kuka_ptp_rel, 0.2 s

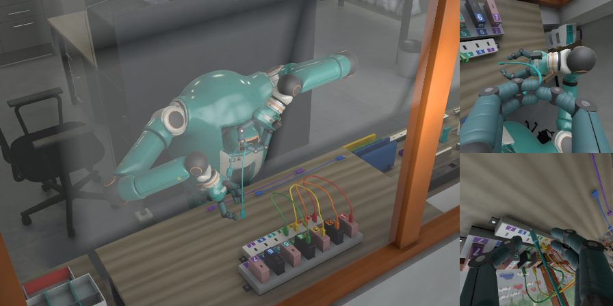R joints 46 68 -12 121 97 -89 -74, 409 -206 139, 13 48 -87, -65 70 28, 46, tips 0 -32 146, 12 31 147, -12 31 147. L joints 125 45 -76 99 -54 49 -29, 386 -152 334, 0 -70 -71, -31 -68 67, 0, tips 0 7 130, 12 -4 131, -12 -3 130. Torso joints 468. Base. Camera 1536 -899 1233, -71 43 -55, 54 84 -4

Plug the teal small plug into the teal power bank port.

R: PTP_REL {A1 1.58, A2 -2.16, A3 -2.88, A4 -0.32, A5 -2.45, A6 0.56, A7 1.29}
R: GRIP(45.7)
L: PTP_REL {A1 0.03, A2 0.00, A3 -0.01, A4 0.04, A5 -0.02, A6 -0.03, A7 0.05}
L: GRIP(0.3)
